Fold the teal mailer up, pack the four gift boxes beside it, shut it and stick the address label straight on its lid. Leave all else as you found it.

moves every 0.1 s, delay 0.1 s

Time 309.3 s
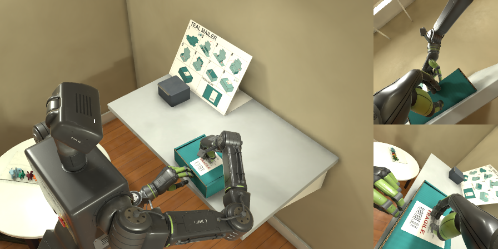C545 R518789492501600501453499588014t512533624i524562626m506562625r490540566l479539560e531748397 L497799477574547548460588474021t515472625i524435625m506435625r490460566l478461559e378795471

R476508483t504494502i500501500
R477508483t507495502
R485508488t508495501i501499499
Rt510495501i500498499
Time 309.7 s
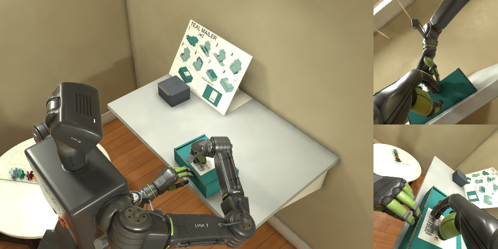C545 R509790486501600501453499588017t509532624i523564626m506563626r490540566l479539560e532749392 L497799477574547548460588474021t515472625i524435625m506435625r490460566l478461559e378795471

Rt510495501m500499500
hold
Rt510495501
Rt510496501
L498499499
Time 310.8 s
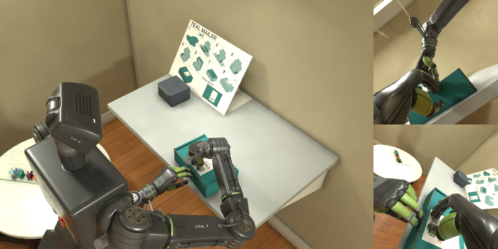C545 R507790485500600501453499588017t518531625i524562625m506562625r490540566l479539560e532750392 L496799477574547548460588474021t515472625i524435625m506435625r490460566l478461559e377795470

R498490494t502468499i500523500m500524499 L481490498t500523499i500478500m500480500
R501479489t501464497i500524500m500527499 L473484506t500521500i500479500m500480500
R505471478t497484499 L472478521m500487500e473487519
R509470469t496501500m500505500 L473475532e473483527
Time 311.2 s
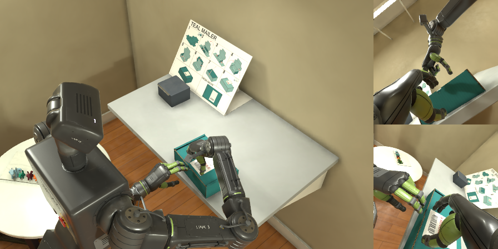C545 R508784481500600500453500588072t520499624i524585626m506587625r490540566l479539560e533748390 L488794479574547548460588474062t515492625i524414625m506416625r490460566l478461559e370793472

R510472467500500499500t496508501 L474474536e473481529
R510474466 L474474536e473478529
R510473466 L473474536500499500500e473474529
R508479473 L479479528
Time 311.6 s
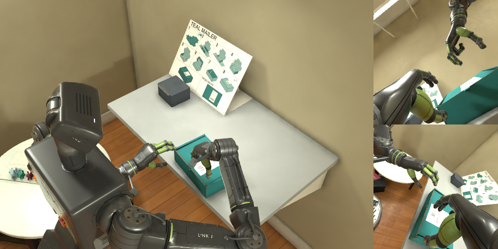C545 R512772467501600501453500588068t515505624i524588625m506589625r490540566l479539560e537742377 L477783495574547548460588474067t515495625i524412625m506412625r490460566l478461559e358785484

R503490487 L490490512
hold
L500500500
hold
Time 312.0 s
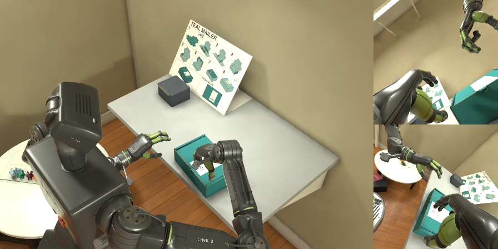C545 R514768462500600500453500588068t515505624i524588625m506589625r490540566l479539560e538739371 L473779500574547548460588474067t515495625i524412625m506412625r490460566l478461559e353779491

hold
hold
hold
hold
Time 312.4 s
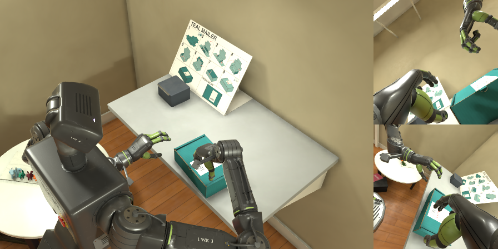C545 R514768462500600500453500588068t515505624i524588625m506589625r490540566l479539560e538739371 L473779500574547548460588474067t515495625i524412625m506412625r490460566l478461559e353779491

hold
hold
hold
hold
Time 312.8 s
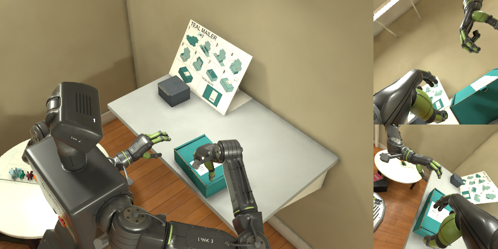C545 R514768462500600500453500588068t515505624i524588625m506589625r490540566l479539560e538739371 L473779500574547548460588474067t515495625i524412625m506412625r490460566l478461559e353779490

done
